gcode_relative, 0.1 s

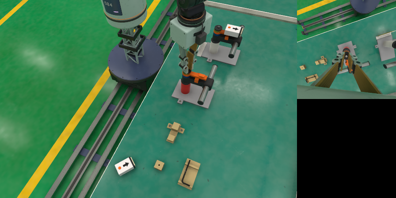R 513 622 189, 0 0 -100, -90 44 0, 16. Camera 1101 797 922, -44 -30 -85, -43 90 -9

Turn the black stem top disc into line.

G91 G1 X0.5 Y-0.3 Z0.1 A0.0 B0.0 C4.7 S23.0
